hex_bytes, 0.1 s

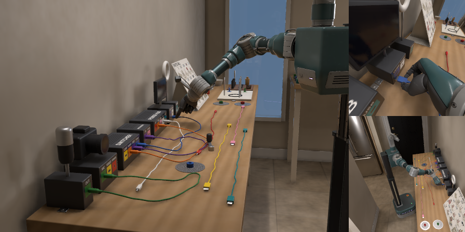R 8 410 1778, -51 86 6, 12 0 99, 4, tips 16 33 124, 15 61 125, 7 44 64, -9 41 57, -21 40 52. Base. Camera 454, 0 23 97, 100 2 0

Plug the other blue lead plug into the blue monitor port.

84480F7637DC81883BFFF800800800800800800800800800800800800800800800800800800
